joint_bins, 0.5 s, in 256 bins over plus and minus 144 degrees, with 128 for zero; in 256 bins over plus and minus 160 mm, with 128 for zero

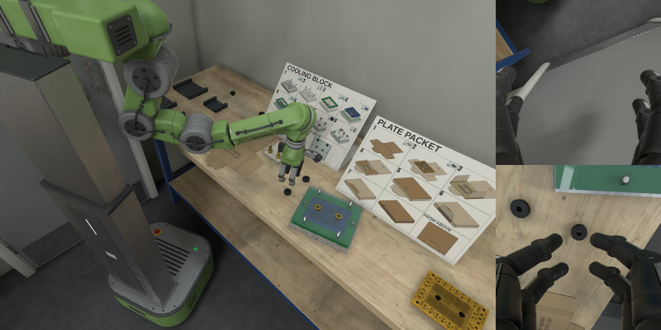R joints 68 -25 84 51 125 141 -121, 228 -560 95, 0 0 -100, -100 3 0, 28, tips 19 -24 147, 18 20 147, -18 20 147, -18 -20 146. L joints 80 -2 -7 124 66 -155 -59, 133 489 -9, 0 0 -100, -70 71 0, 126, tips 18 74 147, 18 -74 147, -18 -74 147, -18 74 147. Torso joints 749. Base. Camera -447 -696 832, 64 28 -71, 41 -91 0

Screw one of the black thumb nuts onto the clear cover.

128 129 120 131 133 121 133 48 128 133 128 128 131 128 128 131 128 128 125 128 128 128 128 128 128 128 128 255 128 128 128 128 128 128 128 128 128 128 128 128 128 128 128 128
